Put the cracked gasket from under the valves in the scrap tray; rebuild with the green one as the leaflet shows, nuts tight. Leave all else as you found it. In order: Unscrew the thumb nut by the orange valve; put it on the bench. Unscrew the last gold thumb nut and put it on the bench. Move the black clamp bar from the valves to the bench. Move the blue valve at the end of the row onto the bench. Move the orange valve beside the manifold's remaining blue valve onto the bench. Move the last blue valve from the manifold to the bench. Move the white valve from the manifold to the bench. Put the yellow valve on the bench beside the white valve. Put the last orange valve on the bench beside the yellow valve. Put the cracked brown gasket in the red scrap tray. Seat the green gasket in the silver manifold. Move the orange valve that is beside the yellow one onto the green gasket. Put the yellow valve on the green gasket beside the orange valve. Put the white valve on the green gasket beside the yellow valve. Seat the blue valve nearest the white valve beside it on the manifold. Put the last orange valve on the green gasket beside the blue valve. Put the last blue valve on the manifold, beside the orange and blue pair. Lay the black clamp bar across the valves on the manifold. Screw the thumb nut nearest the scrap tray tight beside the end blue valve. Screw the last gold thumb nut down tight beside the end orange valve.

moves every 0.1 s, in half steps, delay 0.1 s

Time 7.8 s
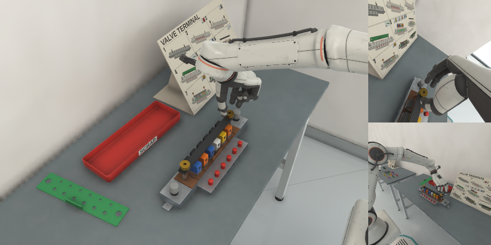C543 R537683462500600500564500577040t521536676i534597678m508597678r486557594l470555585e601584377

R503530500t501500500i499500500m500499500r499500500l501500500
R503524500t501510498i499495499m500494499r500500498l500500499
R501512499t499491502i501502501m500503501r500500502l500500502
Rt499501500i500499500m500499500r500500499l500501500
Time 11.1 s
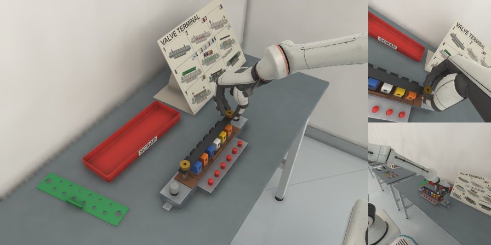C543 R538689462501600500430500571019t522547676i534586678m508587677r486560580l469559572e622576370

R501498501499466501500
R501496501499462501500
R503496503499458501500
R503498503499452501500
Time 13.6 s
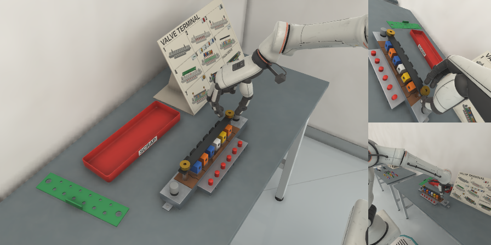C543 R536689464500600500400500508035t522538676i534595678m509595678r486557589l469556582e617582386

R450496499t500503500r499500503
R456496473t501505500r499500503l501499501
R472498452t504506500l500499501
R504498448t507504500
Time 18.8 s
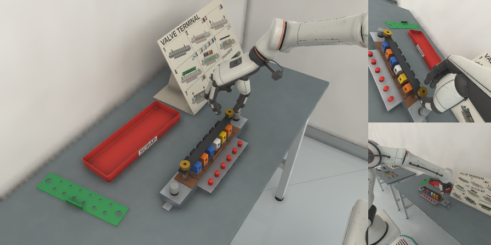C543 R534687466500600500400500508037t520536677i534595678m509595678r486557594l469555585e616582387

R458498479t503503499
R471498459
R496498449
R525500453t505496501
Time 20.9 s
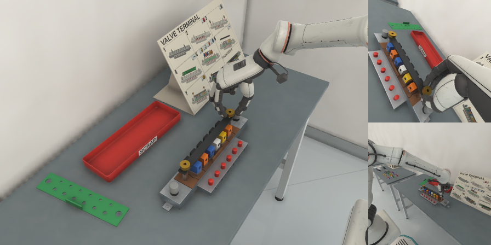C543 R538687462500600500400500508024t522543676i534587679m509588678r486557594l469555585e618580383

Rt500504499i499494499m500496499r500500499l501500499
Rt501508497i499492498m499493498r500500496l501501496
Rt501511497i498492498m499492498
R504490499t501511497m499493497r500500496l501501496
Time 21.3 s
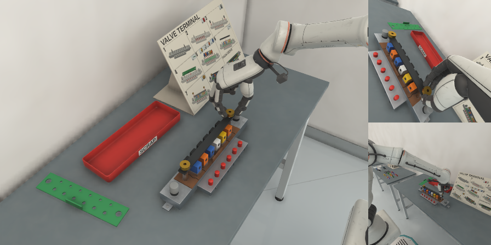C543 R538687462500600500400500508022t521544676i534586678m509588678r486557592l470556583e618580383

R504480499r500500496l501501496
R504472513500504500500r500501496
R504470531500510500500t501510497m500495498r500501496l500501497
R506480557500518500500t501509497i499494498r500501496l500501497
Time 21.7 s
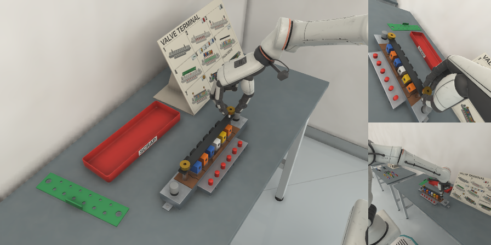C543 R538684463500600500400500509021t521544676i533585678m508586678r486557587l470557578e619580382

R507490581500526500500t501507498i500495498m500496498r500501496l500501497
R509498595500530500500t501508498r500501496l500501497
R507500599501534501500t501510498l500501497
R507512597503534500500t501512497i499495498m500495498r499502498
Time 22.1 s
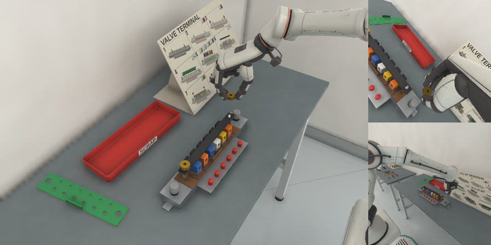C543 R539682479500600499404501527021t521543676i534584678m509586677r486558582l469559574e617583389

R508528588503534500500r499502498
R507554564503528500500i498494499
R503578535504522502500r500502499
R500590511504516502500
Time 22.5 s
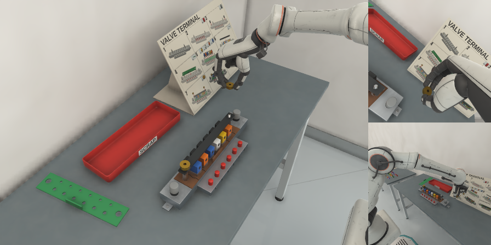C543 R541689498501600498413502549021t521544676i534585678m509586677r485560580l469559572e614589399

R500590500506512500500
R500572497
R502552496503502500500
R502526496
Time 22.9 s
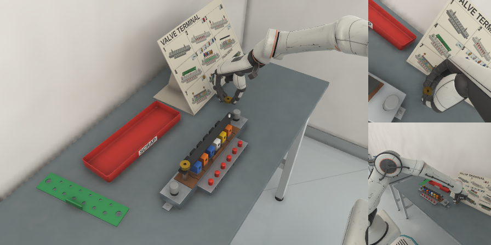C543 R540707500500600499417501556021t521544676i533584678m509586677r486561579l469559572e611594404

hold
hold
hold
Rt501508498i500496499m500497499
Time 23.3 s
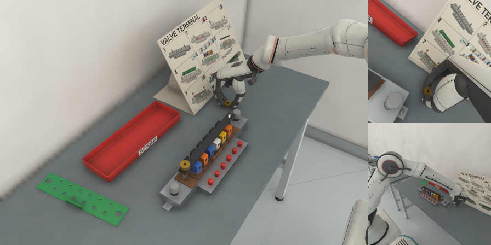C543 R541711499500600500418500557021t521544676i533584678m509586677r486561579l469559572e610594405

Rt500502500i500499500m500499500
R501500499t500499500i500501500m500501500
Rt500499500i499502500m500501500
Rt500498500i500502500m500502500
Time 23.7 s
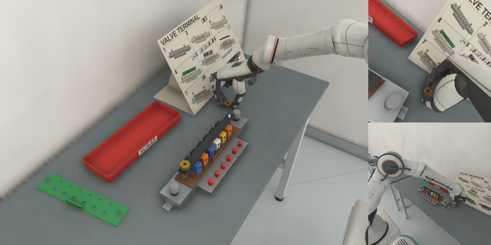C543 R541711499500600500418500557023t521542676i534585679m509587678r486561579l469559572e610594405

Rt500498500i500503500m500503500
Rt500493500i500509500m500508500r500499502l500499502
Rt501492500i500515499m500509500r500500505l501496504
Rt501495500i500514499r500499506l500499506
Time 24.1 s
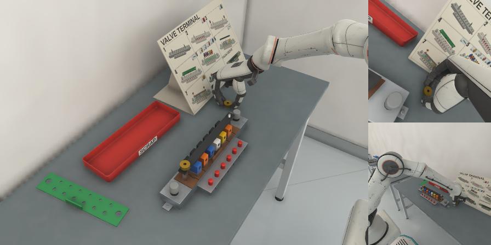C543 R541711499500600500418500557034t521537676i533591678m509593678r486561581l469559573e610594405

Rt501499500i500507499r500495507l501499504
R500492497i500499500r500496506l500501505
R500472497r500498506l501498506
R501450499500504500500r500501505
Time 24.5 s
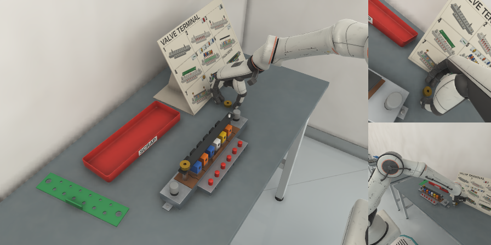C543 R541710499500600500418500557043t521535676i533600678m509598678r486556589l469557580e610594405

R501424499500516500500i500499500r500500503l501499503
R499412496500526500500r500500502
R496412490500530500500
R495430483499530499500
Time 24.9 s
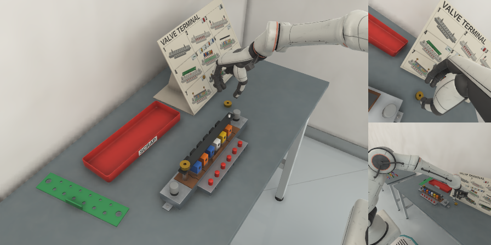C543 R540694499500600500426500567043t522535676i533599678m509598678r486557593l470555584e613589398

R490446474499530499500l500500501
R485460463500530497500
R481472455501528499500
R478482450501526499500
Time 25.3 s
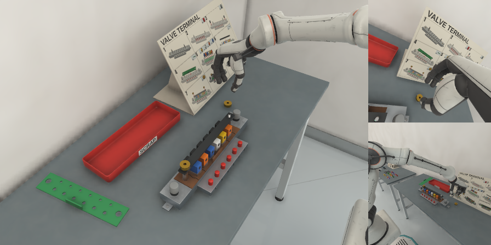C543 R538683493500600500443500582043t522535676i533599678m509598678r486557594l469555585e614584389

R475492444500524500500
R473498438499526499500
R472500431499528499500
R468500424500530497500
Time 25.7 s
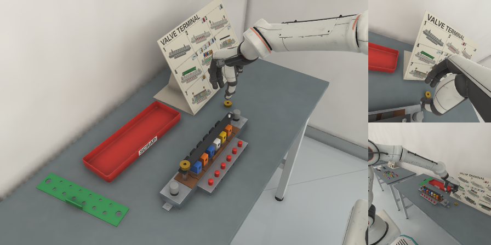C543 R532682481499600500461500592043t522535676i533599678m509598678r486557594l469555585e613580380

R464498414500534497500
R460500406499540499500
R459500402499540499500
R459502402499540499500
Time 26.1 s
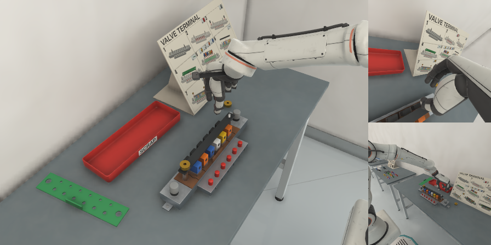C543 R524682463499600500488499599043t522535676i533599678m509598678r486557594l469555585e611579373

R457500401499540499500
R457502401496542498500
R457502401496542498500
R457502401496540498500
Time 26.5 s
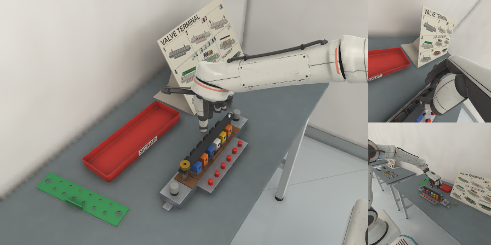C543 R515682442499600501520499598043t522535676i533599678m509598678r486557594l469555585e604580368

R459502399496540498500
R459502402496540498500
R460504404496540498500
R465504412496536498500
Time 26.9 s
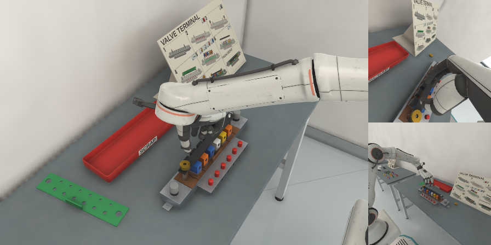C543 R506681421499600502549499587043t522535676i533599678m509598678r486557594l469555585e592585365

R473502432496528498500
R483502455496518498500
R494502479
hold
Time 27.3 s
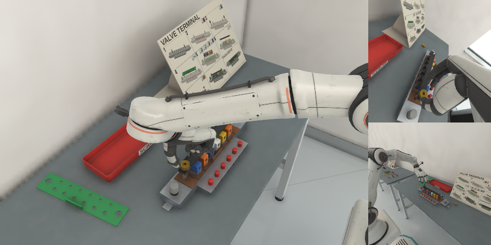C543 R500682408500600502564499577043t522535676i533599678m509598678r486557594l469555585e582591362

hold
hold
R503514503497500500500t500503500i500498500m500497500
R503528503t500504500i500496500
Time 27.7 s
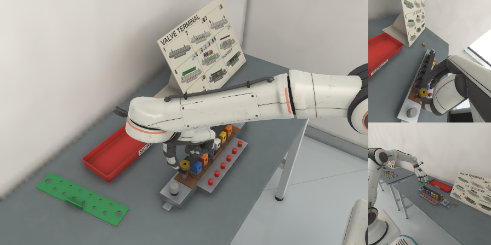C543 R500682408500600500564500577042t522535676i533599678m509598678r486557594l469555585e582592362

R504532502
R504524502499500501500i500500501r500500499l501500499
R504512502t500505499i500499500m500497499r500501497l501500497
Rt499500500i501500500m500499500r500501500l501500500
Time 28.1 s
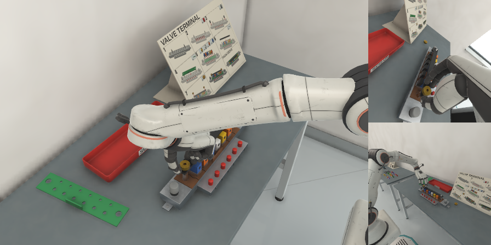C543 R500689408500600499564501577036t522538676i533596678m509595678r486557593l470555584e580593363

R503498500t500504499i500497499m500497499r500500499l500500499
Rt500497501i500499500m500501501r500500502l500500502
Rt500498501l500500501
hold
Rm500501500
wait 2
Rt500506500i500496500m500495500
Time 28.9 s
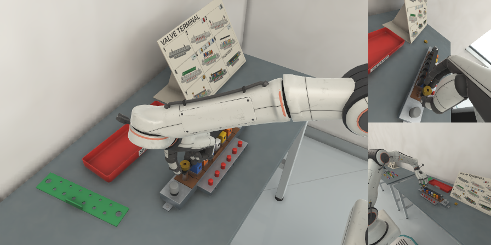C543 R500689408500600499564501577035t521538677i534594678m509595678r486557594l470556585e580593363

hold
Rt500506500i500495500m500495500
Rt500505500i500495500m500495500
Rt500500499i500495500m500495500
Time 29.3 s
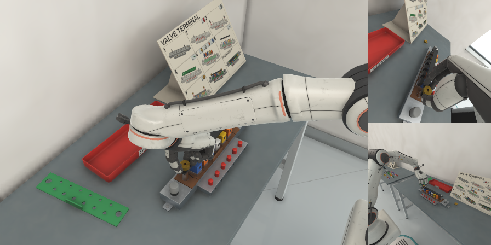C543 R500689408500600499564501577025t521544677i534589678m509590678r486557594l470556585e580593363

R503498503i500495500m500500499
Rt500508498i499498499m500497498r500500499l500500499
Rt502521495i499494498m500492497r500500496l500501497
Rt503530491i498490496m499487495l501501496
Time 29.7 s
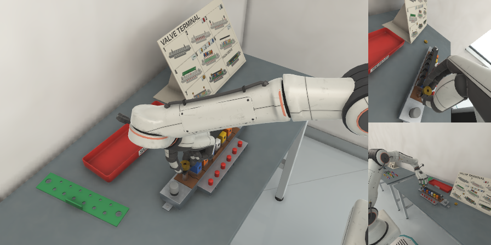C543 R500689409500600499564501577022t521544677i533586678m509588678r486557593l470556584e580593363

Rt502523493i499491497m499490496r500500496l501501496
R504498502500484500500t502525492i498490496m499488495r500500496l501501496
R504498502500458500500t502528490i498488496m500487494r500500496
R504496502501432501500t503531489i498487496m500485494r500501496l500501497
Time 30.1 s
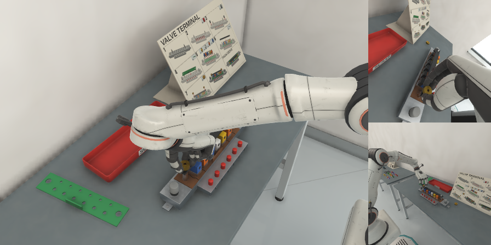C543 R500689408500600499557501582019t522546677i533586677m508587678r486557588l470557579e581592363

R506496500501412501500m500486494r499501496l500501497
R506496500501402501500r499501496l500501497
R504496502501400501500r499501496l500501497
R504496502501404501500
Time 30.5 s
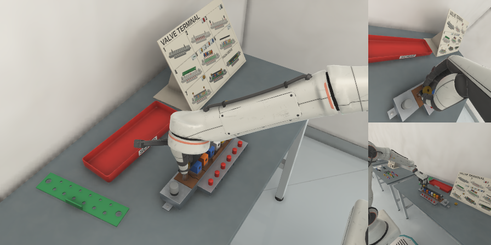C543 R501689408501600499495501600019t522546677i534585678m509587677r486558583l469559575e597582360

R504496502501410504500r500502497l500501497
R506496503501418504500
R506496503500432503500
R504496502500446503500
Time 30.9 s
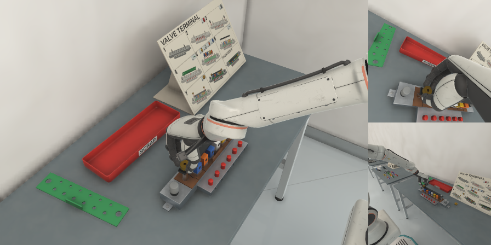C543 R501689408502600500435501576019t522546677i534585678m509587677r486560580l469560572e612577360

R504496502500456503500
R504496504500460503500
R504496504500466503500
R504496504500470503500
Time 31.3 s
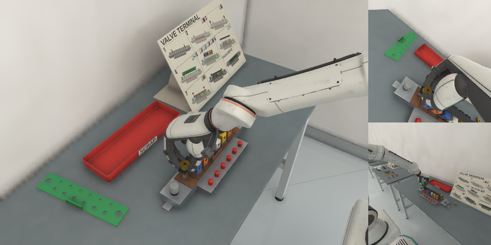C543 R501689408502600500414501551019t523546677i534586678m509587678r486560580l469560572e616576361

R503496503499470501500
R503496503499470501500
R504496504499470501500
R504496504501468501500
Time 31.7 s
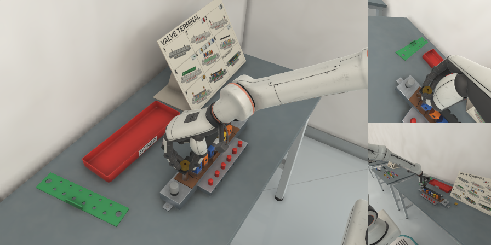C543 R501689408501600500405501531019t523547677i534586678m509587678r486560580l469560572e616576363

R501496504501468501500t500530489i497487495r499501499
R501496504499472501500
R503496506499482501500
hold
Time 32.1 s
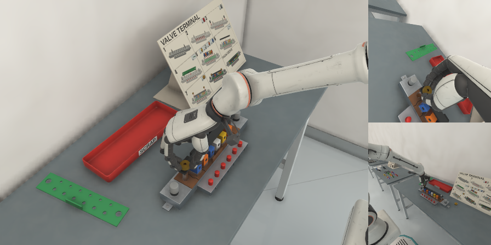C543 R501689408501600500400501510019t523547677i534586678m509587678r485561579l469560572e614577365

hold
Rt500526491i498488496m499488495r500501500
Rt500511497i499495498m500495498
Rt500499500i500501500m500501500r500500499
R501496504t500499500i500501500r500499500
Rt500498500i500501500m500501500
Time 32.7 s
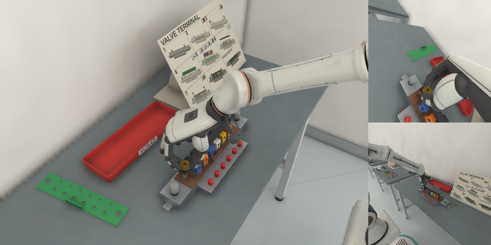C543 R501689408501600500400501508022t523545677i534588678m509589678r486561579l469560572e614577366

Rt500499500i500502500m500502500
Rt499496500i500504500m500504500l500500501
Rt498494500i500507500m500505500r500499502l500499502
Ri500504500r500498508l501497507
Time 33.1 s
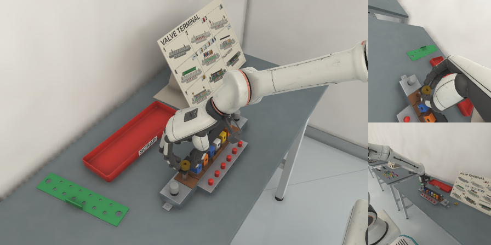C543 R501689409500600500400500508029t523542677i534591678m509592678r486560579l468560572e614577366

Rr500498507l502497509
Rt499500500l501499505
R488498514r500499507l500500502
R469498531r500499507l500500502
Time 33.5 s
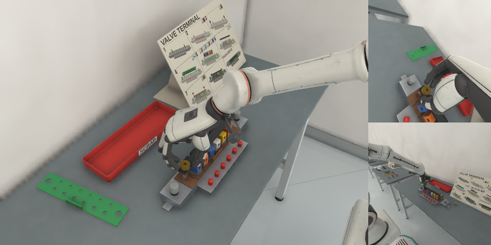C543 R501689409500600500400500508036t521538677i534594678m509595678r486558587l469557580e614577366

R456498529
R451498512l501500502
R455498484t502505499l501500502
R465498462t504506499
